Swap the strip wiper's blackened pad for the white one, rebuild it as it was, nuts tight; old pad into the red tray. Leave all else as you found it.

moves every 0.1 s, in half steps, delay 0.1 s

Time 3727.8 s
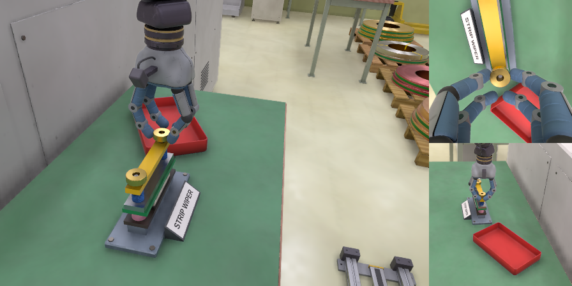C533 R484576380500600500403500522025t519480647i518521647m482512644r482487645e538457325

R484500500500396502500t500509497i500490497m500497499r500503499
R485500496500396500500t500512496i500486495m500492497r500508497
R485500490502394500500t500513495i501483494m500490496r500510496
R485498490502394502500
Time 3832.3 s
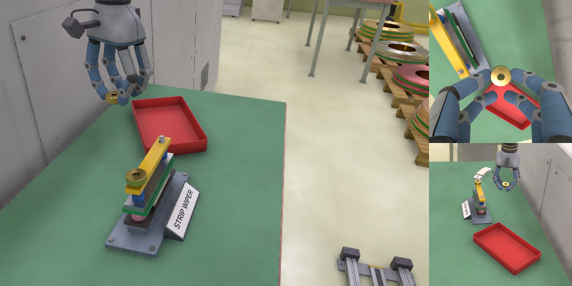C533 R459565390501600499408501538024t519481647i518521647m482510644r482490643e523470333

R462596519502468502500t500505499i500492498m500504502r500496502
R483606508500486502500t500504499i500493498m500505502r500495502
R494612503
R500606500i500494499
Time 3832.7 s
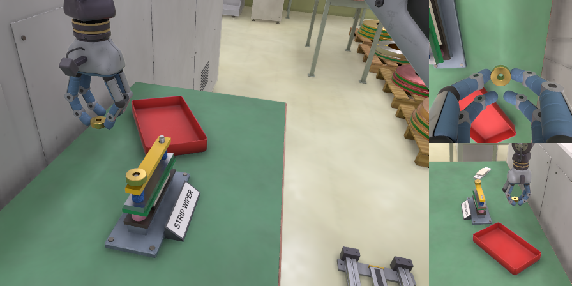C533 R452582393500600499402501518025t519480647i518521647m482513645r482487645e517478338

R502594500m500502501r500498501
R502572498i500493498m500501500r500499500
R500548500
R500524500
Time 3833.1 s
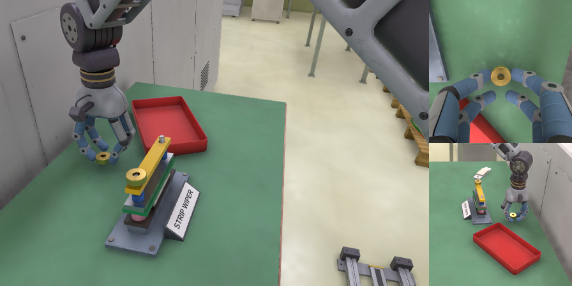C533 R452602393500600499402500518026t519480647i518522647m482515645r482485645e511487342

hold
R500502500t500505498i500492498m500499500r500501500
hold
Rt500506498i500490497m500497499r500503499
Rt500503500i500495499m500499500r500501500
Rt500500501i500500501m500501500r500499500
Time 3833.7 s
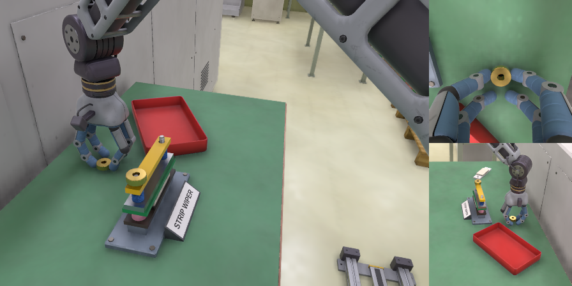C533 R452604393500600499402500518026t519480647i518522647m482513645r482486645e511488342

Rt500499500i500501500m500502500r500498500
Ri500501500m500503501r500497501
Rt500499499m500503500r500497500
Rt500498500i500502500m500503500r500497500
Rt500494500i500506500m500506500r500494500
Rt500492500i500509500m500510501r500490501
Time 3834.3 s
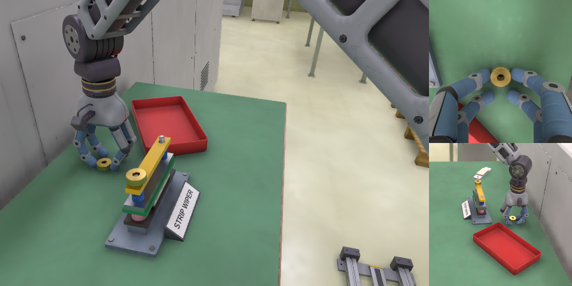C533 R452604393500600499402500518030t519478647i518524647m482518645r482482645e511488342

R500502500t500492499i500510499m500509501
Rt500494499i500508499m500507501r500493501
hold
Rt500501500i500499500r500496501
